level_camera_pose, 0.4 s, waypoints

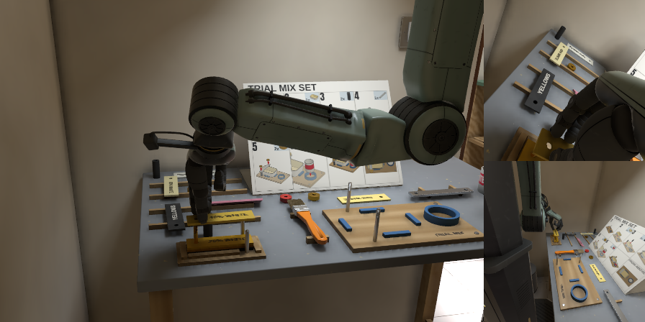R -73 376 783, -1 100 1, -10 -1 100, 15, tips 18 40 149, 31 71 150, 8 77 151, -14 52 68. Base. Camera 472, 0 33 94, 100 -1 0
R482594446499600501490499600015t500500500i500500500m500500500r500500500 B500500500

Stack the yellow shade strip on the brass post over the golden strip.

R481596446499600501490499600000t502513496i499495498m499493498r500499501
